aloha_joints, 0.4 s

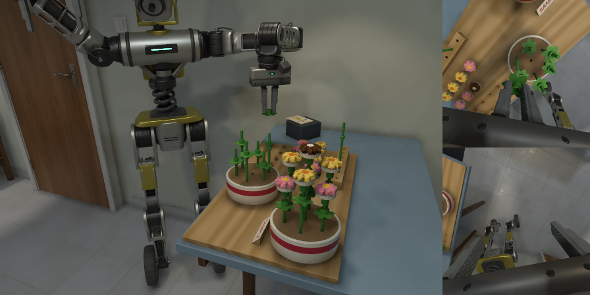R joints -25 141 52 80 -46 108 -148, 401 -268 552, 0 0 -100, 0 -100 0, 110. L joints 95 53 -87 90 -87 97 31, 484 290 296, 0 0 -100, -10 -99 0, 15. Torso joints 473. Base. Camera 1354 -16 572, -90 16 -40, 19 98 -4
[1.666, 0.922, -1.518, 1.569, -1.513, 1.700, 0.550, 0.14, -0.437, 2.460, 0.906, 1.404, -0.802, 1.878, -2.591, 1.00, 0.473, 0.000, 0.000, 0.000]

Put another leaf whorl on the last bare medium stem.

[1.647, 0.914, -1.524, 1.555, -1.525, 1.681, 0.542, 0.09, -0.438, 2.461, 0.906, 1.403, -0.802, 1.878, -2.592, 1.00, 0.473, 0.000, 0.000, 0.000]
